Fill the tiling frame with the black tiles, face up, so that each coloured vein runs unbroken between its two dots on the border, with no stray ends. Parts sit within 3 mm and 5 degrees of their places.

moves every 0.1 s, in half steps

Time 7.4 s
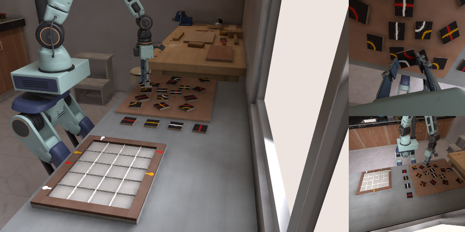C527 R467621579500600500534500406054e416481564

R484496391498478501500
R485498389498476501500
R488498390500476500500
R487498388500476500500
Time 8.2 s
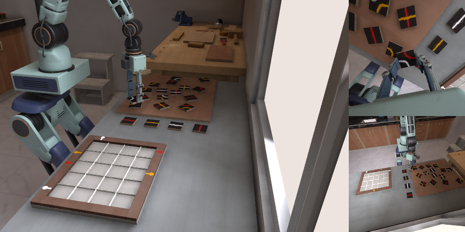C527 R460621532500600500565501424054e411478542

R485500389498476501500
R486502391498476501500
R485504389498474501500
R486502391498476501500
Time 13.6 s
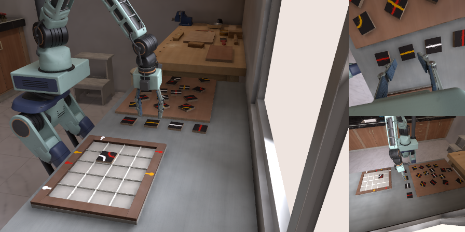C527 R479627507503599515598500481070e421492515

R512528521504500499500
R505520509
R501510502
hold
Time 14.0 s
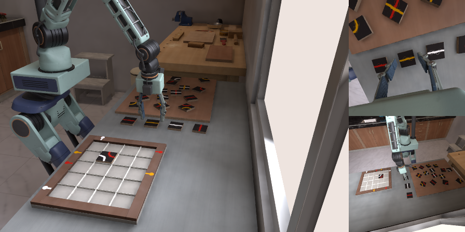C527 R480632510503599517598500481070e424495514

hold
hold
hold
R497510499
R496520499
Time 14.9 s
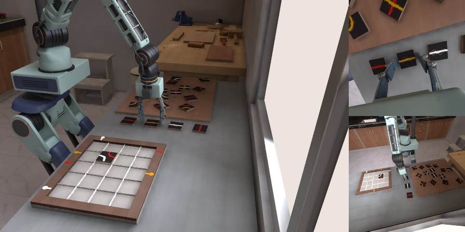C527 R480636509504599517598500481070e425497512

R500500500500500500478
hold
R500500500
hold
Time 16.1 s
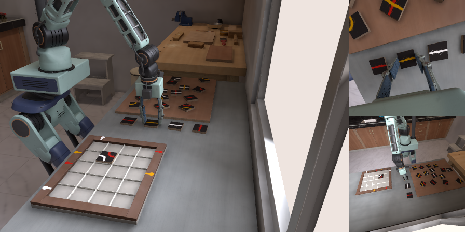C527 R480636509503599517598500481054e425497512

R499472498500504500500
R500460487500512500500
R498456471500522500500
R494460447500530500500
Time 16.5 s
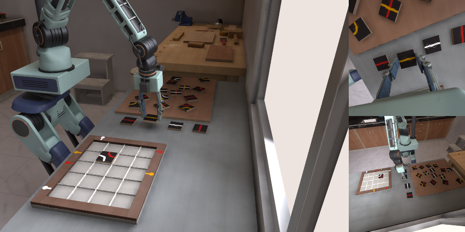C527 R480627505506599516595499470054e421493514

R492466429502534499500
R493476418503536501500
R494482415501536502500
R495488417498534501500
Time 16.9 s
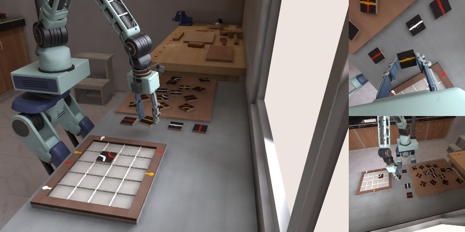C527 R478622487509598515584501445054e417492510

R492488416497536499500
R492490416500536500500
R494492413500536500500
R494496413498536501500
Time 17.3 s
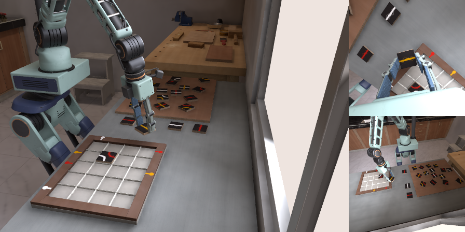C527 R476620469513598512566500425054e415495505

R494496413498536501500
R492498416500536500500
R494500413499536498500
R492502416497534499500
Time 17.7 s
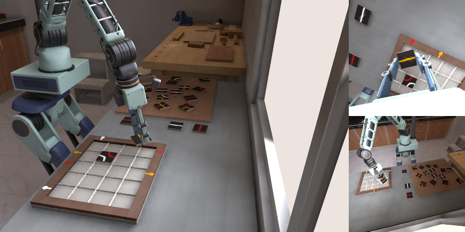C527 R474620450516598508544500410054e416500500

R494502413498536501500
R494502413500536500500
R493504412498536501500
R492508414497536499500
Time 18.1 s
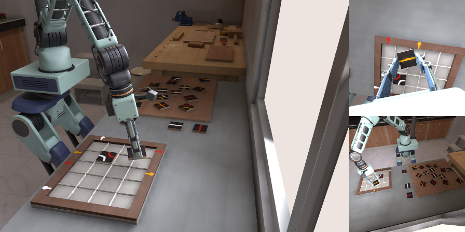C527 R472621431517599504518501402054e417507493

R493510418497536499500
R493514418498536501500
R494516426500534500500
R496520440499530498500
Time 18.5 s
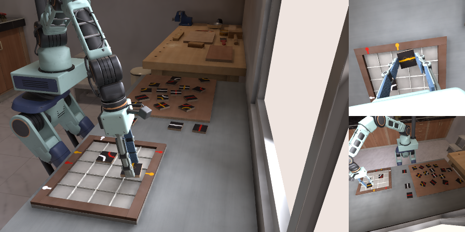C527 R471624415517599499492501400054e419518486

R497520454497524499500
R497518473498516501500
R498514488498508501500
R499508496
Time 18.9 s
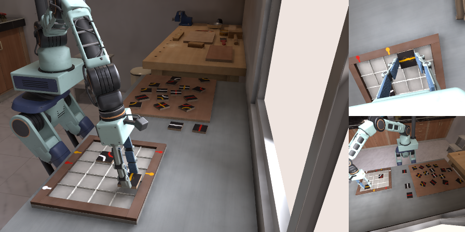C527 R470628409517599497481500402054e420524483

R500502500500502500500
hold
hold
hold
R500508500
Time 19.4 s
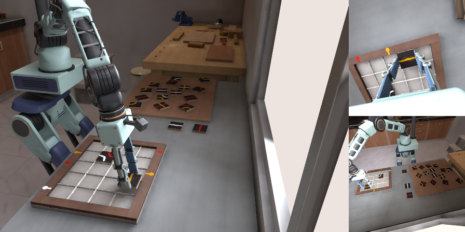C527 R470628409517599497481500402054e420524483

R497516499
R497520499
R498520501e504508501
R501516502e507508502
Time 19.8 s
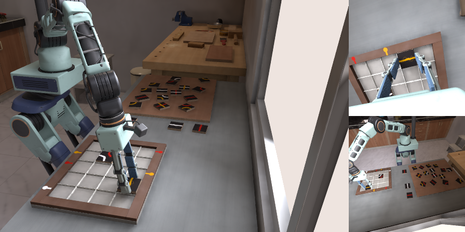C527 R470633410517599497481500402054e421526482

R500508500e504504501
hold
hold
hold
R502500499500500500510
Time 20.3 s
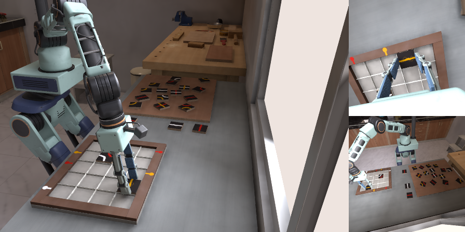C527 R470633409517599497481500402054e421526482

hold
hold
hold
hold
hold
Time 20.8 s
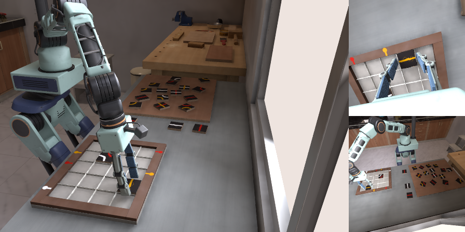C527 R470633409517599497481500402064e421527482

R499484503500500500506
R500468506500502500500
R510464528
R519470557501504502500
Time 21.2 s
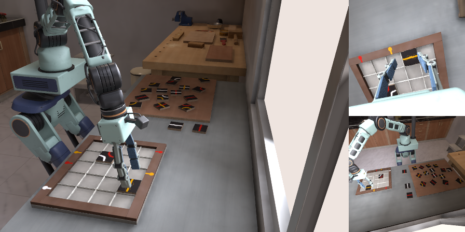C527 R471627414517599496480500402070e421522485

R528476581501506502500
R531482595501508502500
R532486601501508504500
R534488600501506504500
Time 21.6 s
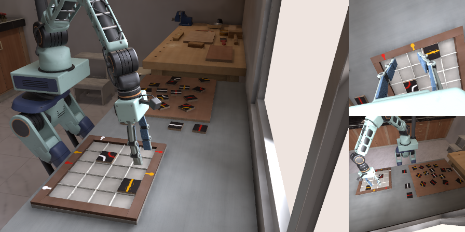C527 R478623434515599496474500403070e425509498

R534492600501506504500
R532494601503508503500
R532494601503508503500
R532494601501506504500
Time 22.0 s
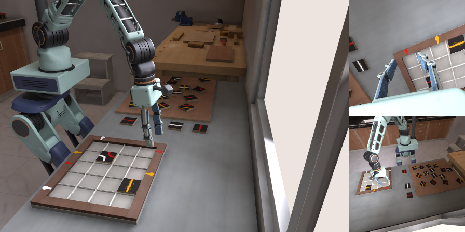C527 R486622456513599496469500405070e429501511

R532496601501506504500
R534496600501506504500
R535498602503508503500e520488565
R534498600503508503500
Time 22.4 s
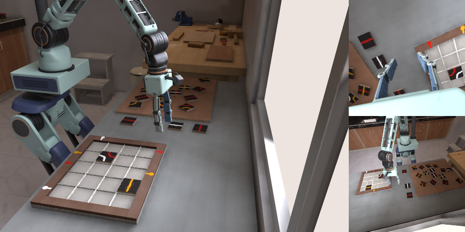C527 R494621478511599496464500407070e433497525

R533498603501506504500
R532498601501506502500
R536500604501508502500
R535500602503508503500
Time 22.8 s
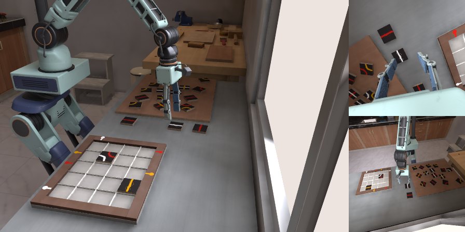C527 R501621500508600496459500409070e436496538

R534500600503506503500
R532500601501506502500
R534502605501506502500
R535502602503506501500
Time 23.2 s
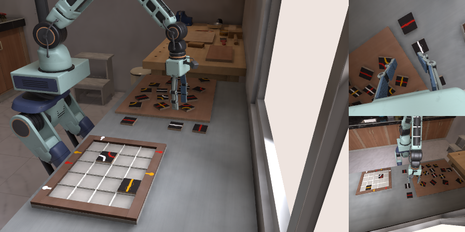C527 R509621523507600496454500411070e438497550

R535502602503508503500
R534502600501508504500
R534504600501506502500
R534504600503506501500
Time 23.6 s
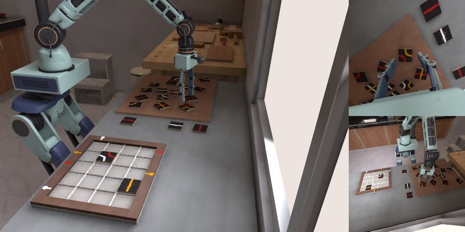C527 R517621545504600497449499414070e442501561

R533504603503508501500
R533504603503508501500
R534506600503506501500
R534508600503506501500e517544549
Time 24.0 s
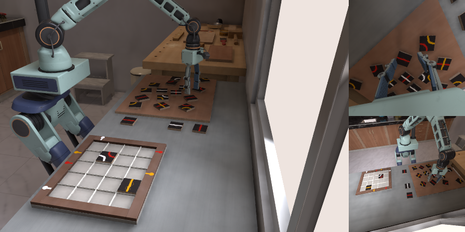C527 R524622567503600498445500417070e445508571

R534510600503506501500
R534510600501506502500
R533512596503508501500
R529516591503508501500
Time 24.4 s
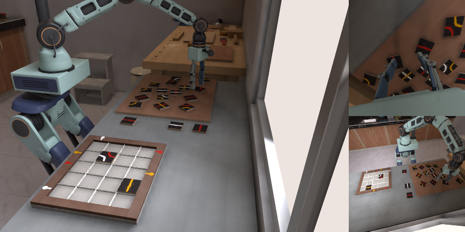C527 R532625588501600499440499420070e449520580

R526518576503506501500
R519518557502504499500
R512518534
R506514517
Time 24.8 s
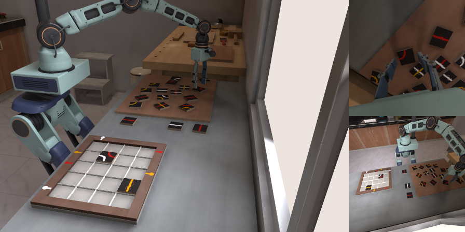C527 R535629599500600499438500422070e452531584

R504508507
hold
R500500500
hold
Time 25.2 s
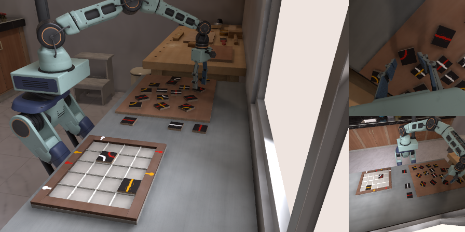C527 R535630599501600500438500422070e453532585

hold
hold
R499512496
R496522495501502502500
R497522497
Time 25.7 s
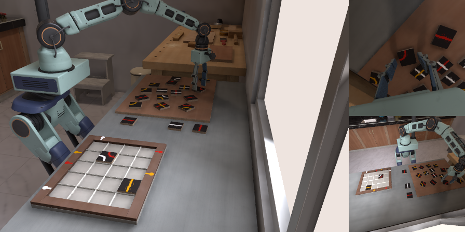C527 R535632599500600500438500422070e453533585

R500512500
hold
hold
R500500500499500498478
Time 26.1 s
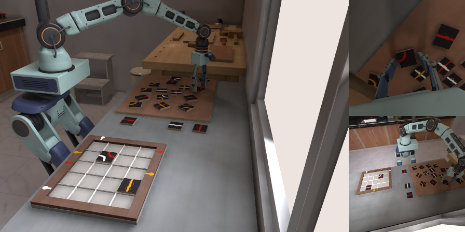C527 R535633599500600500437500422070e453533584

hold
R500500500
hold
hold
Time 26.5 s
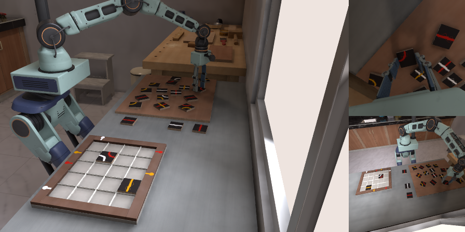C527 R535633599501600500437500422054e453533585

hold
R499502498501500502493
R499498498
R500486500
R499470496500502500500
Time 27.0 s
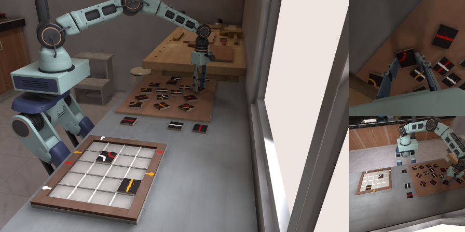C527 R535632599500600500437500422054e453533584

R486462477499508498500
R471464453500512500500
R457470430500516500500
R449478414501518502500
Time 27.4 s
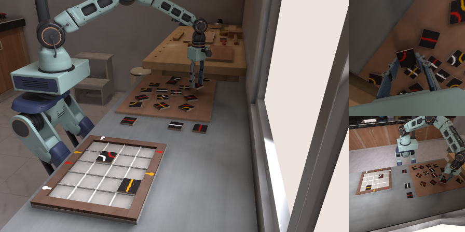C527 R529625590501600500431501428054e448519582

R446484411499520503500
R445488409499520503500
R444490409498520501500
R444492409500520500500e474454475
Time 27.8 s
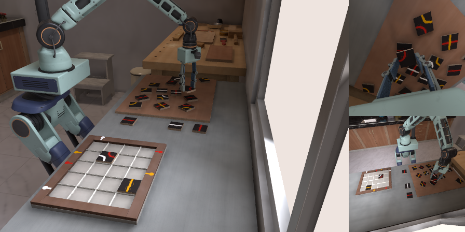C527 R517622570501600500421501439054e442506575

R445494409499520503500
R446494411499520503500
R445496407499520503500
R445496409500518500500
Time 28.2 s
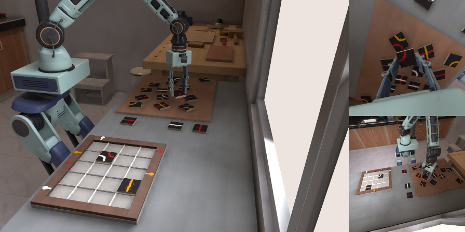C527 R505621550500600500413500451054e437498568

R445498409500520500500
R445498409498520501500
R445498409499520503500
R446498411501520502500
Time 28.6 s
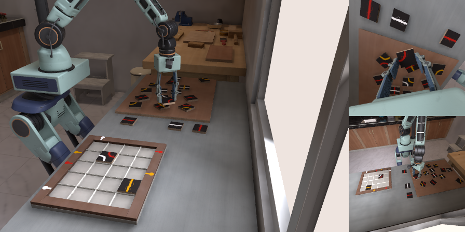C527 R493621531500600500407500464054e433493560

R445500409500520500500
R444502409500520500500
R446502411498520501500
R447502408498520501500
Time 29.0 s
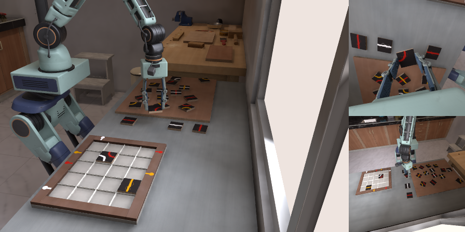C527 R481621511500600500402500479054e431490550

R445502409501518502500
R446504411501518502500
R445506409498520501500
R446506411498520501500
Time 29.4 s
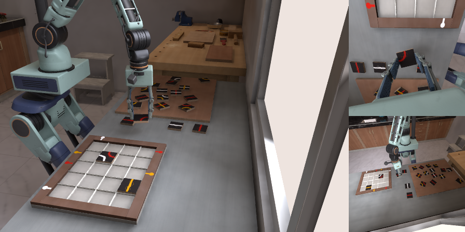C527 R469622491500600500400500494054e430490540

R446508411500520500500
R445510409500520500500e503516453
R449512412498520501500
R453512419498518501500
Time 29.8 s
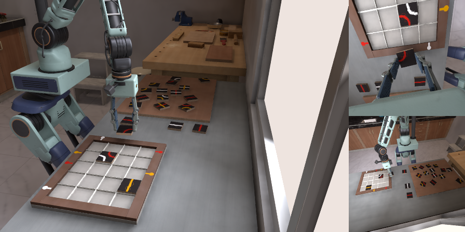C527 R457624471500600500400500509054e430493530

R460516433498516501500
R470516449497514499500
R481516470
R490514484500504500500
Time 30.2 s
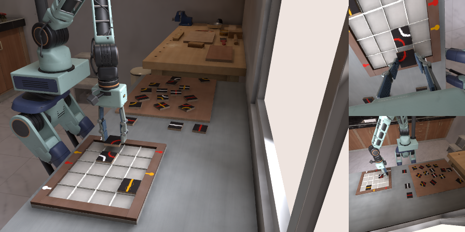C527 R450628460500600500402500519054e430497521

hold
R499502498
hold
hold
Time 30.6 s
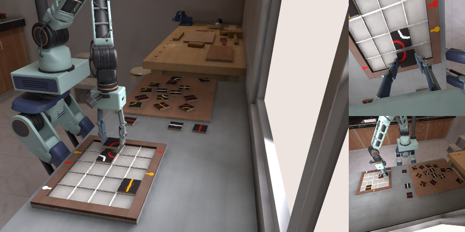C527 R449629459500600500402500519054e431498520

hold
R500504500
R499510498
R499518498
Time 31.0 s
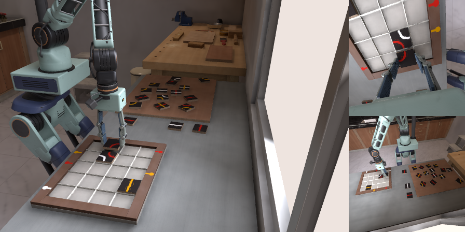C527 R449630459500600500402500519054e431498520

R500520500
R498514501
R500506500
R500502500
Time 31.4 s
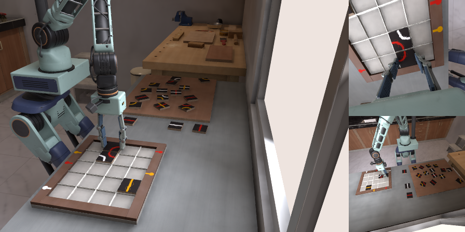C527 R449633459500600500402500519054e432500519

hold
hold
R500500500500500500510
hold
hold
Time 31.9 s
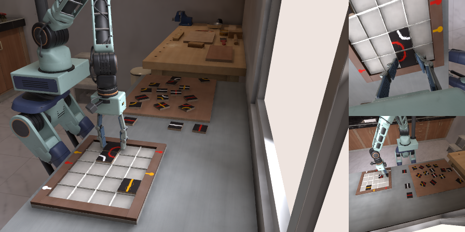C527 R449633459500600500402500519064e432500518

hold
hold
hold
R500482500500500500506
R502466506
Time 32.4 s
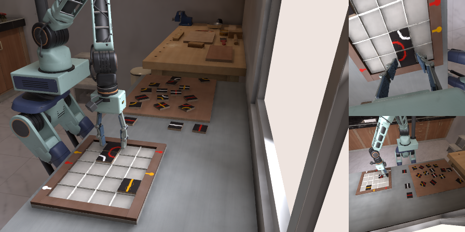C527 R449631459500600500402500519066e431499519

R508462531
R516466558500502500500
R524472583
R529478598501504502500
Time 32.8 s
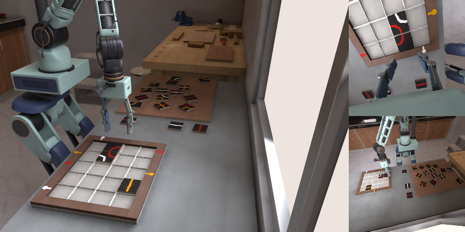C527 R453624473500600500402500520070e428492529

R531486603501504502500
R532488605
R531490608502504499500
R531492608e490486565
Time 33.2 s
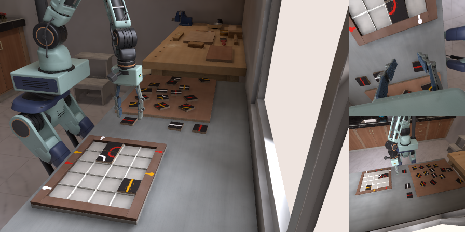C527 R460621496500600500403500523070e426487544

R529494604501504502500
R532494605
R532496605502502499500
R530498606502502499500
